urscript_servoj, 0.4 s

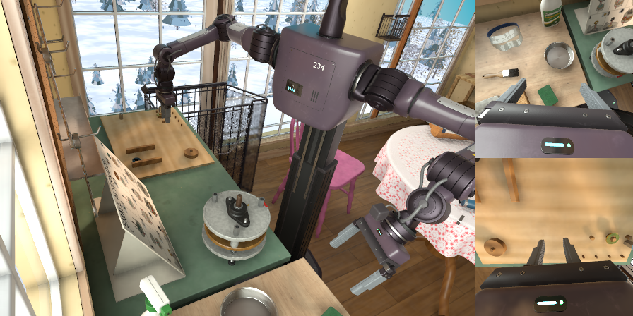R joints 97 113 -116 97 -71 -4 -90, 232 -587 102, 0 1 -100, -27 -96 -1, 37. L joints 132 93 -131 106 -59 13 67, 492 392 259, 43 -36 -83, -64 -77 0, 110. Torso joints 861. Base. Camera 1032 480 836, -64 -51 -57, -67 73 11
servoj([1.6925, 1.9691, -2.0251, 1.6895, -1.2349, -0.0775, -1.5788]) # right
rq_move(170) # right
servoj([2.3022, 1.6178, -2.2948, 1.8432, -1.0374, 0.2229, 1.1683]) # left
rq_move(0) # left
set_torso([0.861])
set_base([0.000, 0.000, 0.0000])

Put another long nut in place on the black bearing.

servoj([1.6726, 1.9392, -2.0681, 1.2853, -1.1734, 0.0791, -1.9378]) # right
rq_move(179) # right
servoj([2.2979, 1.6161, -2.2998, 1.8419, -1.0282, 0.2214, 1.1672]) # left
set_torso([0.864])
set_base([0.000, 0.000, 0.0002])
